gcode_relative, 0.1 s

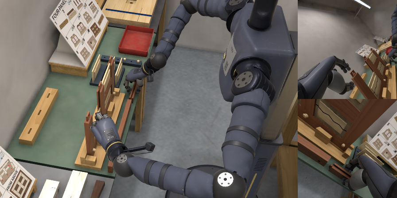R 481 -213 849, 0 0 -100, 100 -8 0, 16, tips 15 30 125, 24 62 125, 6 61 125, -10 43 56, -22 42 51. L 537 258 1113, 39 -60 -70, -38 58 -72, 35, tips 15 -22 125, 24 -72 126, 6 -72 125, -9 -40 66, -21 -39 60. Camera 353 1106 2125, 3 -71 -71, -99 -9 5

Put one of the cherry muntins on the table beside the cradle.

T1 G91 G1 X-0.1 Y0.2 Z6.3 A0.0 B0.0 C0.0 S21.1
T1 M100 (thumb) 0.1 -1.6 0.1
T1 M100 (index) 0.0 2.5 0.2
T1 M100 (middle) 0.0 1.6 0.2
